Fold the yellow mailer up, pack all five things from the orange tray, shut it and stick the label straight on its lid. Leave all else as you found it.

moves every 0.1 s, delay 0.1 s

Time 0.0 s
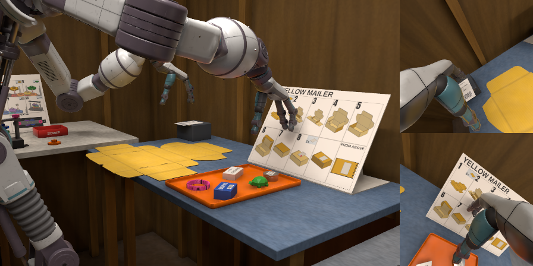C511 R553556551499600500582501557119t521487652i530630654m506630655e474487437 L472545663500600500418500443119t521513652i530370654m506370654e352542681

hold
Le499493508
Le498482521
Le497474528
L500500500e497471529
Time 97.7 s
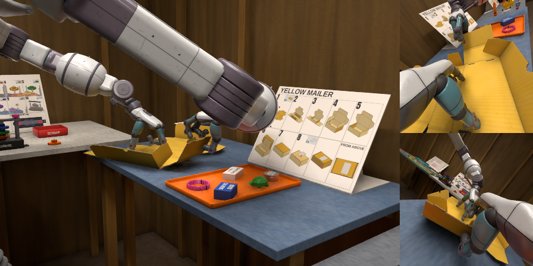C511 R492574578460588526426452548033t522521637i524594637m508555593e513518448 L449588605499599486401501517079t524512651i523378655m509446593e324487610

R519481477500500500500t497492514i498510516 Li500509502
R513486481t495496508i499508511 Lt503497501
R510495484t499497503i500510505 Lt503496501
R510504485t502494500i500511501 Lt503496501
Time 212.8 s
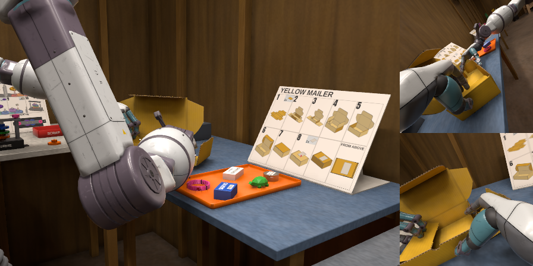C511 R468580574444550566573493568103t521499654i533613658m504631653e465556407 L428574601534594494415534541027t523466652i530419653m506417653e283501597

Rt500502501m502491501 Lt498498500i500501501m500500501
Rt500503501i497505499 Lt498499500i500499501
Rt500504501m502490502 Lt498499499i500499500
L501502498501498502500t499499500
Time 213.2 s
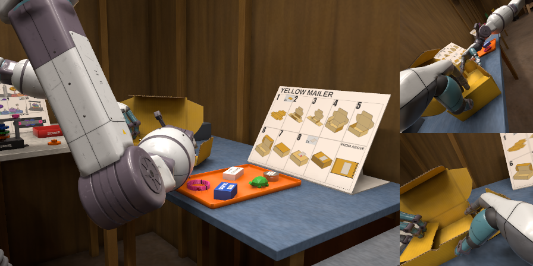C511 R468580574444549566573493568101t521500655i533613658m504631653e465556407 L428574601534594494415534541029t522468653i530420654m506418654e283501597

Ri497505498 L502503495502494505500t500499500i500500499m500501500e503484508
L504505495504494508500t501499500m500500499e509477513
L505506495506496511500m500500499
L505509497506497512500t502498500i500499501m500499500
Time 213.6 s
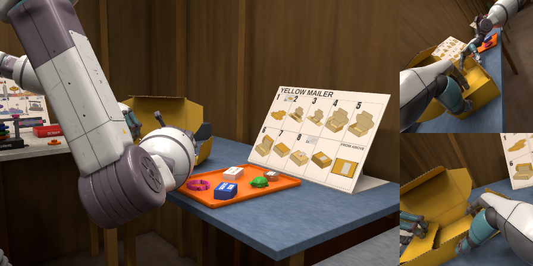C511 R468580574444550566573493568100t521502655i533612657m504631654e465556407 L429575600527596500410525536032t521471653i530419653m506418653e285495600

L505509498505498513500t502499500i500498501m500497501
L503509499505498513500
L502508500505499512500t501497499i500499500
L501507500503499508500
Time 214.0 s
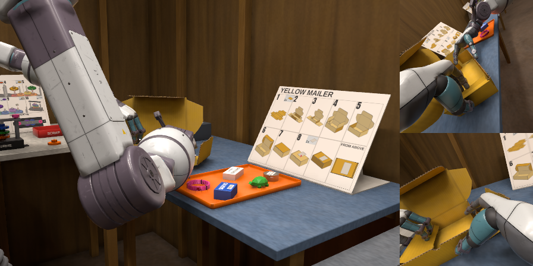C511 R468580574444550566573493567100t521502655i533612657m504631654e465556407 L429578599507599509406503535036t522472653i530417654m506415654e295489605

Lt501497499
Lt501496499
hold
Lt500499500i500497501
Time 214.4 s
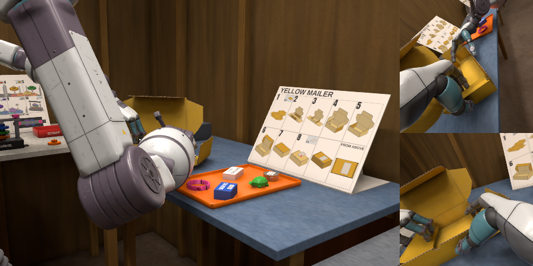C511 R468580574444550566573493567100t521502655i533612657m504631654e465556407 L430579599504599510406501534036t522472653i530416654m506415654e296489606

L499505502t499497500i500500501
L498508503t500484497i500509498m500504499
L496509504t501478495i500515496m500506498
L494508504t501481496
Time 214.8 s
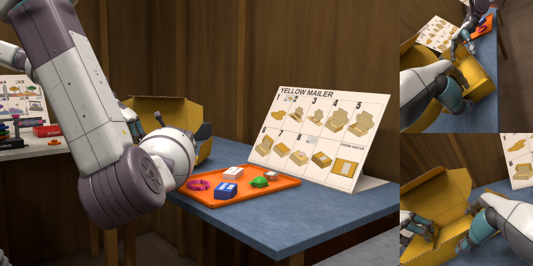C511 R468580574444549566573493568100t521502655i533612657m504631654e465556407 L429580599504599510406501534027t522466652i530418654m506418653e296489605

Lt502483496i500512497m500505499
Lt501486497i500511497m500504500
L500503501t502486497i500512497m500504500
L498503502t502484496i499512497m500504500
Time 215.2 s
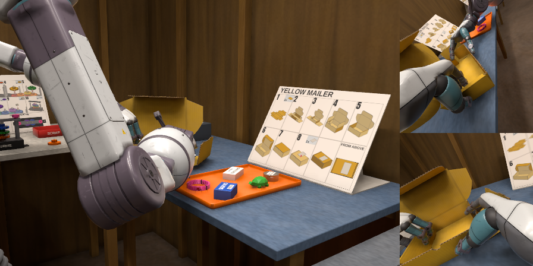C511 R468580574444550566573493568100t521502655i533612657m504631654e465556407 L427581600504599510406500534016t522460651i530423653m506423652e295489605

Lt502482495i499513496m500505499
L500503501t502482495i499514496m500506499
Lt502482494i500515495m500506498
Lt502481494i500515495m500506498
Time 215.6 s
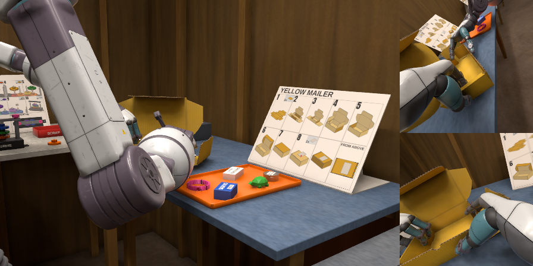C511 R468580574444550566573493568100t521502655i533613657m504631654e465556407 L427581600504599510406500534009t522456651i529426653m506426652e295489605

Lt503479493i500516494m500506498
Lt503478492i499517494m500507498
Lt503477492
Lt503476491i500518493m500507497
L501504501
Lt504474490i500518493m501508497
hold
Lt503472489i499519492m501508496
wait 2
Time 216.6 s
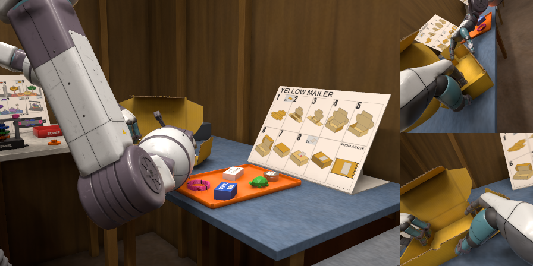C511 R468580574444550566573493568100t521502655i533613657m504632654e465556407 L427581600504599510406500534008t522456651i530427653m506428653e295489605

hold
R499494499
R500482497t500497500i498508499m502492501
R505466492t500489498i498512498m502498501
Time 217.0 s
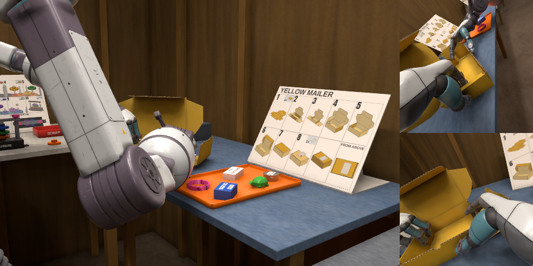C511 R468578573443550566573494568098t521503656i531615657m505626655e465556406 L427581600504599510406500534006t522455651i530428653m506428652e295489605

R510457488499499500500t500491498i499505498m500501500 L500503500t503475490i499520492m500510496
R511468489499494495500t500498498i499497499m500497500
R511484493499489489500t500506499i500492499m500491499
R512492495499487487500t500509499i500491499m500489499
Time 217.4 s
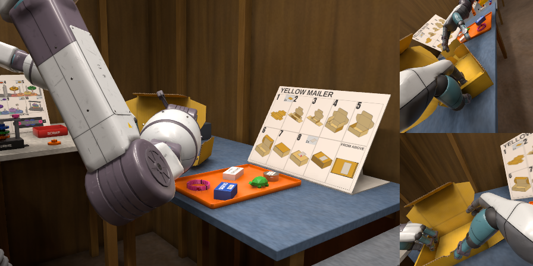C511 R472564569442553562569491572105t521496654i530620655m506623655e478547402 L427581600504599510406501534003t522453651i531429653m506429652e295489605

R512494496499487487500t500510500i500490500m500489500
R511494496499487487500t500510500i500490500m500489500
R510493495499487487500t500511500i500489500m500489500
R511493495499487486500t500510500i500489500m500489500
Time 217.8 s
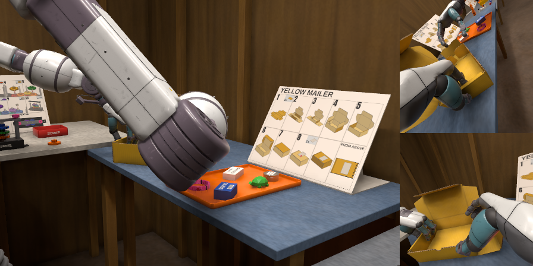C511 R476562566444566550551480583080t521508653i530607655m506609654e498530403 L427581600504599510406501534003t522453651i531430653m506430652e295489605

R511493495499487486500t500510500i500489500m500489500
R511493495499487487500t500510500i500489500m500489500 L500501501
R511493495499487487500t500509500i500494500m500489500 L500498501500501501500e502495502
R510493495499487487500t500509500i500495500m500495500 L501498505500504501500e505494503
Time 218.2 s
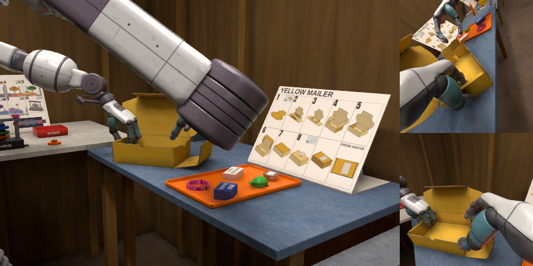C511 R480559564449576540533474591058t521518653i530595655m506597654e508518404 L427581600504599510406500534003t522453651i531430653m506430652e295489605

R509493495499487487500t500502500i500496500m500495500 L504498509500506500500e507496503
R509494495498487487500t500503500 L505500511500507500500
R509493495498487486500t501505499i500496499 L505500511500508500500
R509493495499487486500t502520496i500488497m500494498 L505500511500509500500
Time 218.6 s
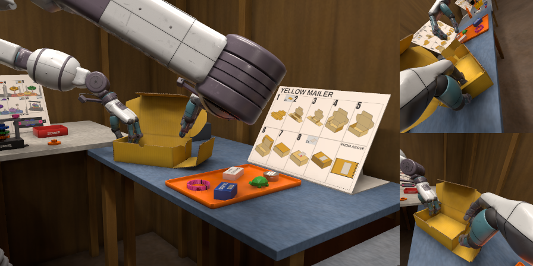C511 R485557561459586530509471595044t521525653i530589655m506590654e514509407 L428581603504599510409500541003t522453651i531430653m506430652e298488606

R509494495499487487500t500501500i500501500m500500501 L506501510500508500500
R509494495498488487500i500503501m500501501 L506501509500508500500
R509494494498488487500m500503501 L506500509500508500500
R509494494499487487500 L503504506
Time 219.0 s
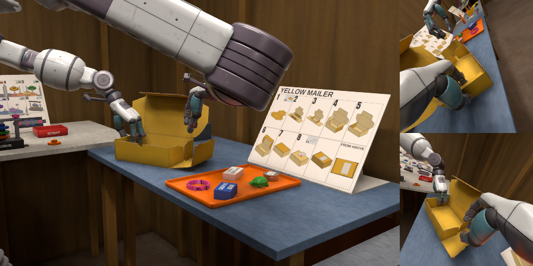C511 R489554559472593522485473595035t522531653i530587654m506588655e517505410 L431581608506599509415500552003t522453651i531430653m506430652e302489607

R509495494500487488500 L501507502
R513505495504487494500 L500505500e503499501
R519516496509487501500
R522523497512487506500 L500505500t504475490m501510495
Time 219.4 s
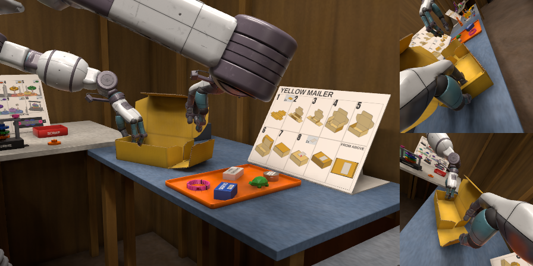C511 R494553556484597520462475589041t521528653i530588655m506589654e519502411 L432582609507599509417501556003t522453651i531430653m506430652e304490607

R523523497513487506500
R522522498513487506500
R521522499512488506500
R517525501512488506500
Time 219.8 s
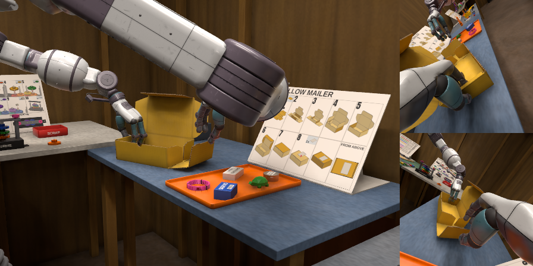C511 R503562555471589534449455574041t521527653i530588655m506589654e513514411 L432582609507599509417500556003t523454651i531430653m507430652e304490607

R512527504512487506500
R505529507512486506500
R501527510511488505500
R499517508506493503500
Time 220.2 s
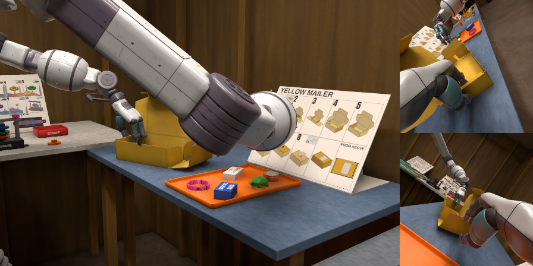C511 R507573557453576544442436549041t521527653i530588655m506589654e504531427 L432582609506599509417500556003t523454651i531430653m507430652e304490607

R499507503501497500500 L499505500
hold
hold
hold
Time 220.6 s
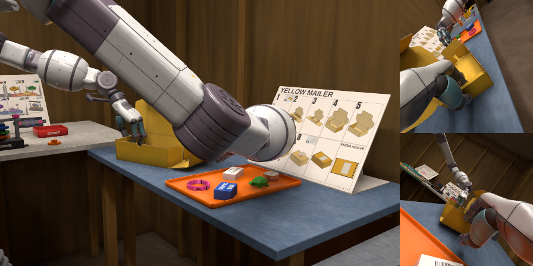C511 R507576558450574545440433544041t521527653i530588655m506589654e503532430 L432582609507599509417500556003t523454651i531430653m507430652e304490607

R500500501500500500500
R500504504500499500500
R500512508500497500500
R495511513500496501500
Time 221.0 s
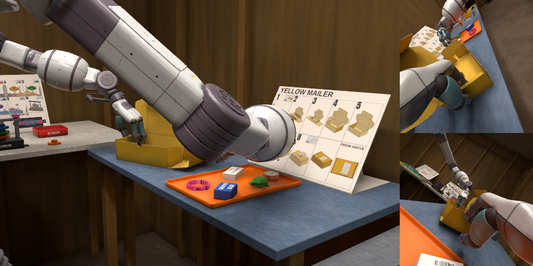C511 R507577559450574544440433544041t521527653i530588655m506589654e503532430 L432582609507599509417500556003t523454651i531430653m507430652e304490607

R485500516501497503500 Lt504475490m500511494
R478489517503498504500e497505510
R474488517503498504500
R473491518504497505500i500501500
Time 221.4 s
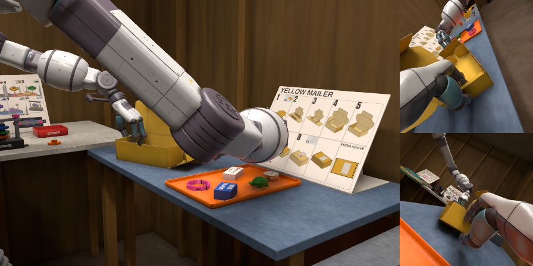C511 R498575566444570544441429539041t521527653i530588654m506589654e500535438 L432582609507599509417500556003t523454651i531430653m506430652e304490607

R473496519505497507500
R474499518503497504500
R474499517499498496500
R477499516496499491500e505495503
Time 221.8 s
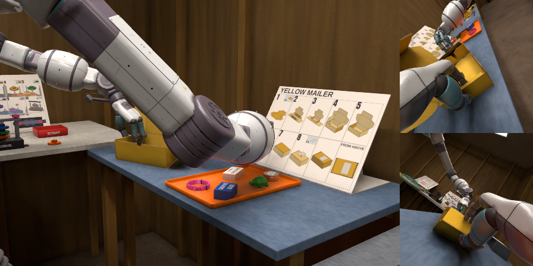C511 R488574573439566545443425533042t521526653i530589654m506589654e497538443 L432582610506599509417500555003t523455651i531431653m506431652e304490607

R485498511495499490500e510490500
R489499507494500490500t501502500e510490500
R490500507494500491500e509491500
R490500507494500490500
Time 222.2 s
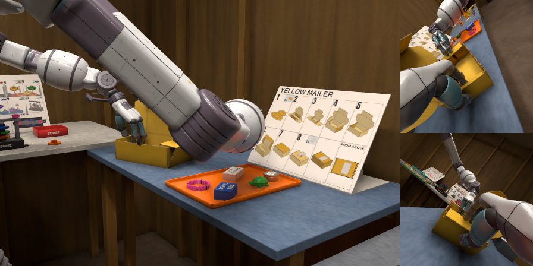C511 R482574577450578538432438539043t521526653i530589654m506589654e500535444 L432582610506599509417500556003t523455651i531431653m506431652e304490607

R491502506494501489500t500503499
R492501505495501489500
R492501505495501489500
R494501504496501492500t500503500
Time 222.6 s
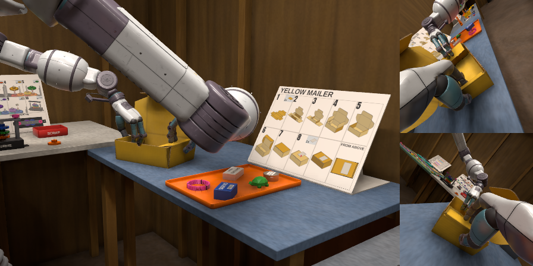C511 R478575579466589530423455545042t521527653i530589655m506589654e505530445 L432582610506599509417500556003t523455651i531431653m506431652e304490607

Ri500499500
R500501501500500499500
hold
hold
R498503501496501494500t500502500m500499500
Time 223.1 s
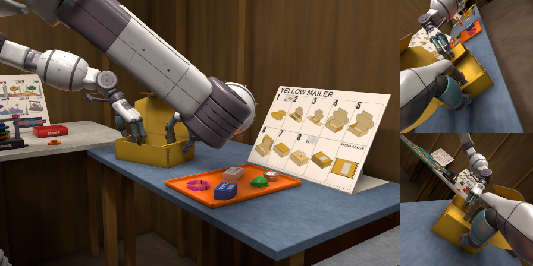C511 R477575580469591529421459546042t522527653i530589655m506589654e505529446 L432582610506599509417500556003t523455651i531431653m506431652e304490607

R496505502492501487500t500501500
R496504503492501486500t500505499i500496499m500498499
R496506503493502487500t500506499
R497507502494502487500e508488509
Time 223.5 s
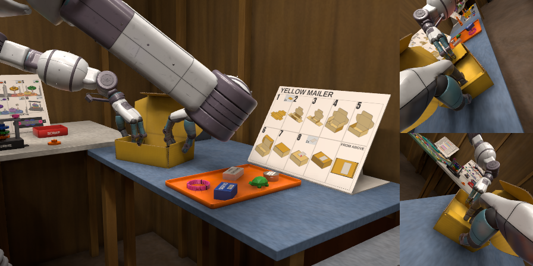C511 R477576580485597520417477550038t521529653i530587654m506588654e509524449 L432582610506599509417500556003t523455651i531431653m506431652e304490607

R497507502494501488500t501505499i500498500m500499500
R498506501493501489500t501505499i500497500
R498507501494501491500t501505499i500497500m500498500
R500507501497501494500t501506499i500496499m500498500
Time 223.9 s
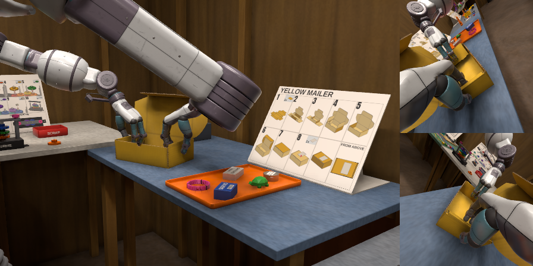C511 R476579580501599512415495553033t521532652i530585654m506587654e511521452 L432582610506599509417500556003t523455651i531431653m506431652e304490607

R502508500t501507499m500498500
R504507499499500500500t501508499i500496500m500498500
R505506498t500508499i500496500m500498500
Rt500507499i500494500m500497500
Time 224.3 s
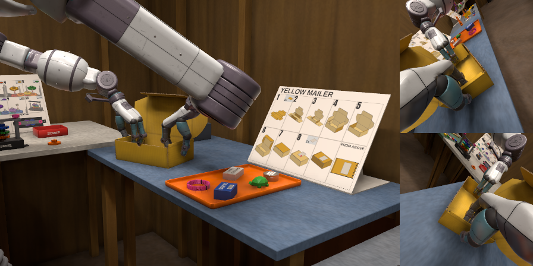C511 R477581580507599508416501554026t522537652i530583654m506584654e511520454 L432582610506599509417500556003t523455651i531431653m506431652e304490607

Rt500508498i500492498m500496499
R503504499t501508498i500491498m500495499
R504505499t501510498i500490498
R504504499t501510498i500490498m500496499
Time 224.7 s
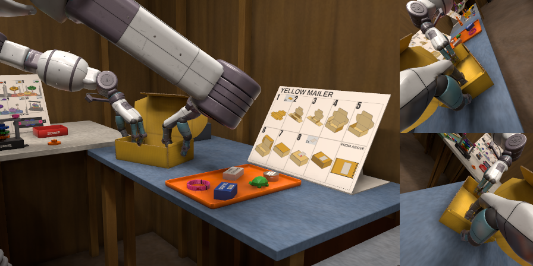C511 R478582579506599508416501554022t522539651i530581654m506582653e511520453 L432582610506599509417500556003t523454651i531431653m506431652e304490607

Rt501510498i500489498m500496499
Rt501511497i500488497m500495499
Rt501512497i499487496m500494498
Rt501513496i499486496m500493498
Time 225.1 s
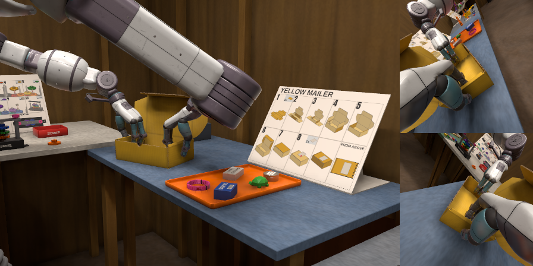C511 R478582579506599508416501554019t522541651i530580654m506581654e511520453 L432582610506599509417500556003t523455651i531431653m506431652e304490607

Rt501514496i499486496
Rt501515496i500485496
hold
Rt502517495i500484495m500493498
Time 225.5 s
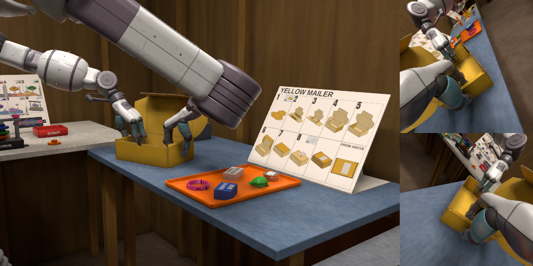C511 R478582579507599508416501554017t522542651i530579654m506580654e511520453 L432582609506599509417500556003t523455651i531431653m506431652e304490607

Rt502518494i499483494m500492497
hold
R501504500t502519494i500482494m501491497
Rt502520494i500482494
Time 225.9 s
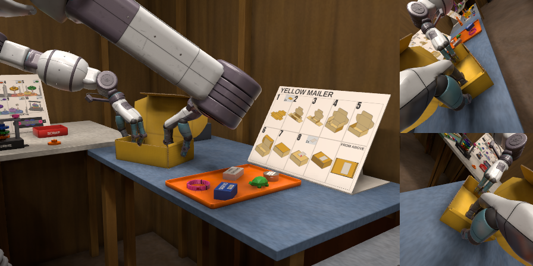C511 R478582579507599508416501554016t522543651i529579654m505579654e511520453 L432582609506599509417500556003t523455651i531431653m506431652e304490607

R501504500t502521493i500481494
R501504500
Rt502522492i499481493m500491496
hold
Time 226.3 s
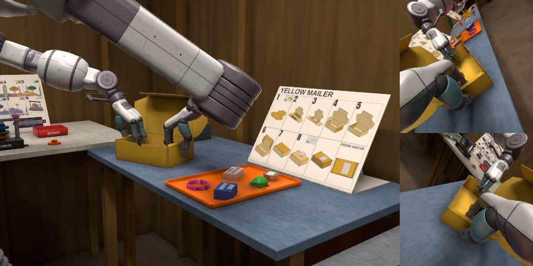C511 R479582579507599508416501554014t522544651i530577654m506578654e511520453 L432582609506599509417500556003t523455651i531431653m506431652e304490607

Rt503523491i500480492m500491496
hold
Rt503524491i500479492m501490496
hold
